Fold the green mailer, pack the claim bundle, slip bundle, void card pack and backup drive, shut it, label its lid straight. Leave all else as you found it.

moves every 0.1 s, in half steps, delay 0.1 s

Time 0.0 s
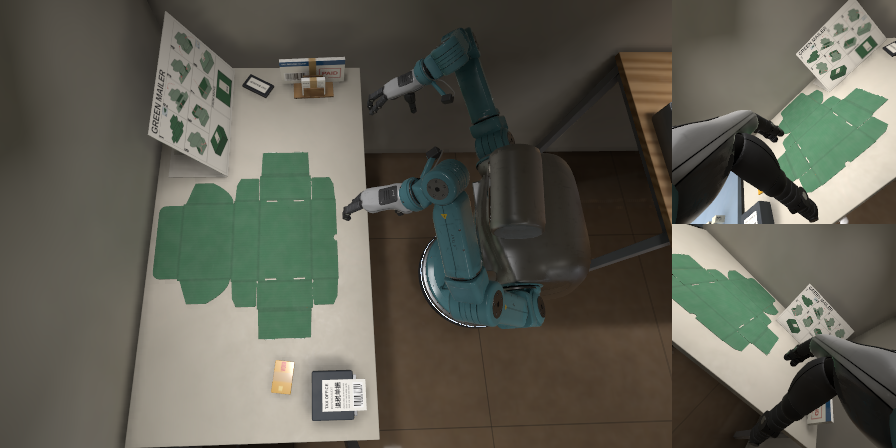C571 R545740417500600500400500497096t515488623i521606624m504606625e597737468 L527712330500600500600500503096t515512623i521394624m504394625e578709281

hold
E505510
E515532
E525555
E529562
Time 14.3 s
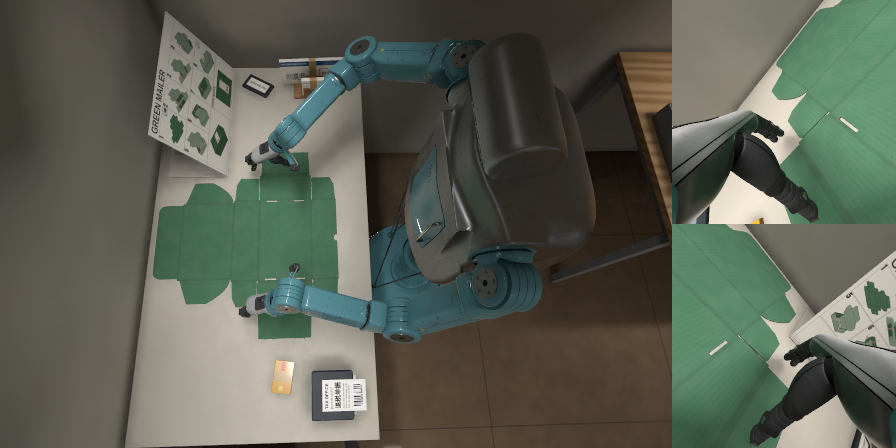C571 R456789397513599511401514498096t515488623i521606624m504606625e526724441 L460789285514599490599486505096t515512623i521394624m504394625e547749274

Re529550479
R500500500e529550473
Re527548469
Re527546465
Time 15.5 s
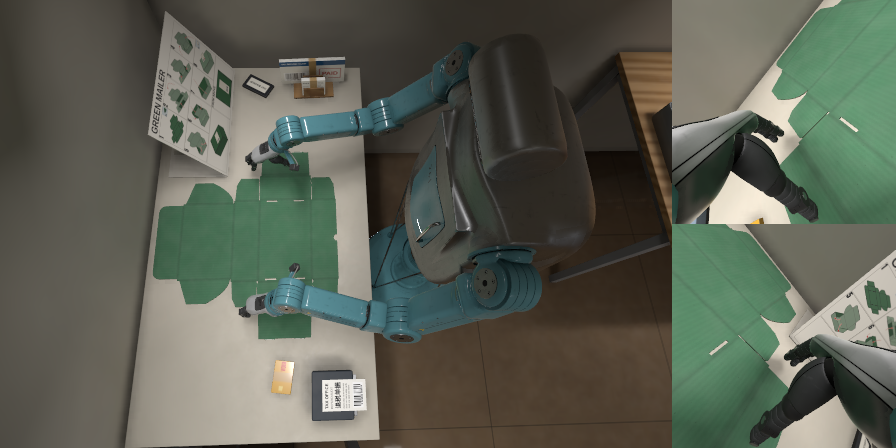C571 R456789397514599510401514498096t515488623i521606624m504606625e542749413 L460789285514599490599486505096t515512623i521394624m504394625e547749274

hold
hold
R500520500e502500510 L502522500e502500492
R502540498e501498520 L504540500e505498482
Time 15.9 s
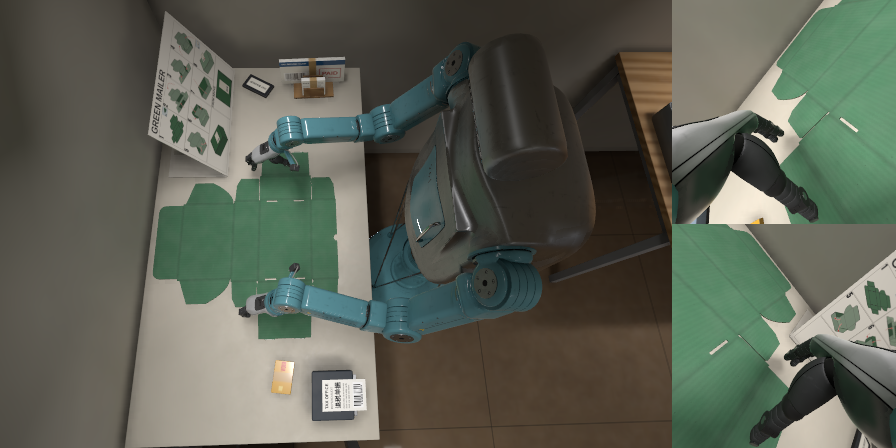C571 R456791397513599511401514498096t515488623i521606624m504606625e542749412 L460791285514599490599486505096t515512623i521394624m504394625e547749274

R504546498e501498524 L504546500e503498478
R504540498e501498522 L504540502e501498480
R510524494e505500518 L510524506e506502488
R522508493e514504516 L520506509
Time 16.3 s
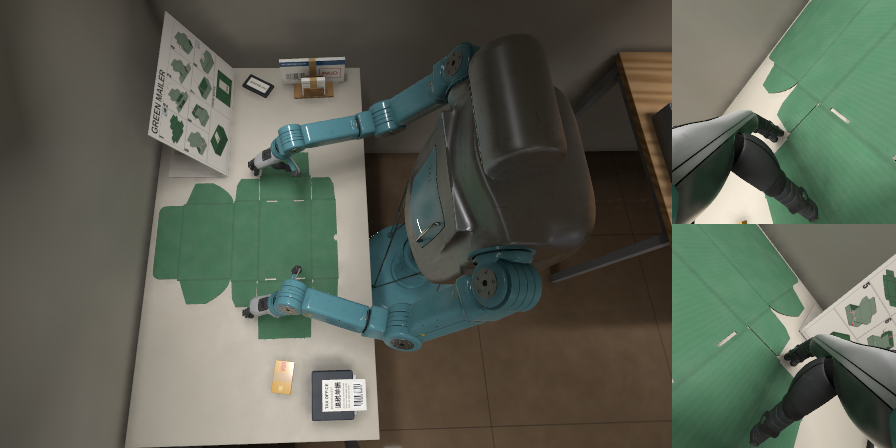C571 R457798397513599511401513498096t515488623i521606624m504607625e543749416 L461799285514599490599487505096t515512623i521394624m504393625e548748270

R550504494 L550504510
R578504500 L576504506e568528494
R592504503 L590502503
R594502505 L592502501m500502501
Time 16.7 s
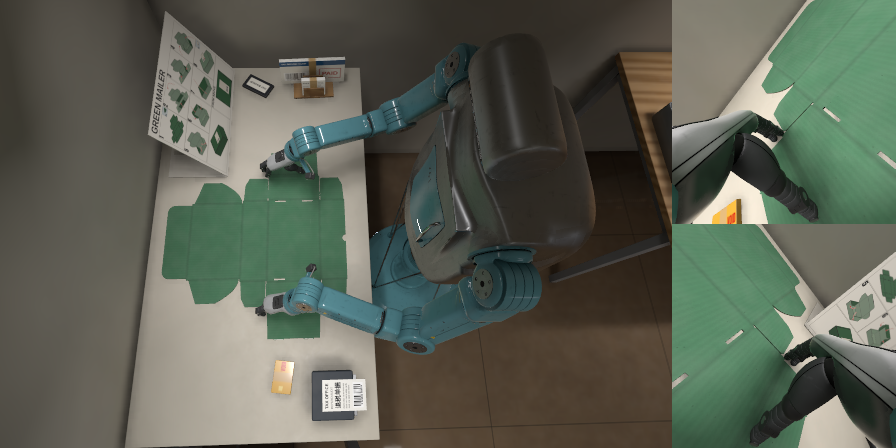C571 R471799396512599511401512498096t515488623i521607624m504608625e555753421 L475799287513599490599488505096t515512623i521393624m504393625e561753268

R592502503m500498501 L592502501500500496500
R592502503 L592502503
R592504503i500499501 L592504503m501502500
R592504505m501498500 L590504503i500502501
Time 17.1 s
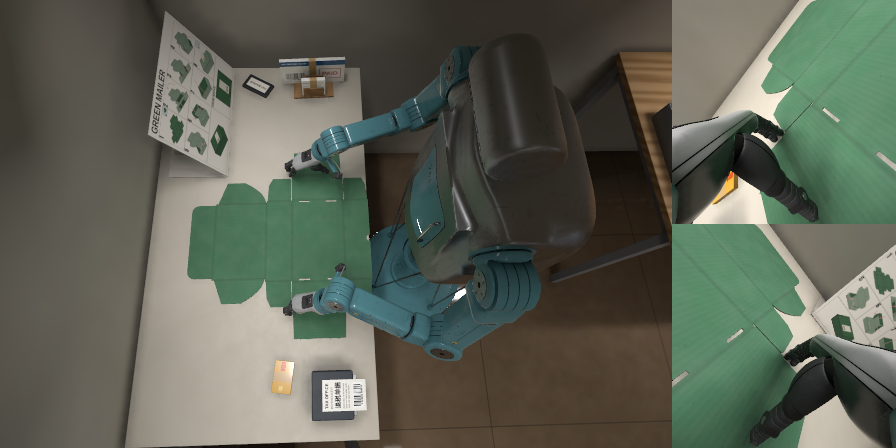C571 R492799397512599511401512498096t515488623i521606624m504607625e572755426 L496799287513599490599488505096t515512623i521393624m504393625e578756264

R592504505 L590504503
R590504505i501499500 L590504503500502496500
R588502505 L588502503
R582502505m500499500 L580502502
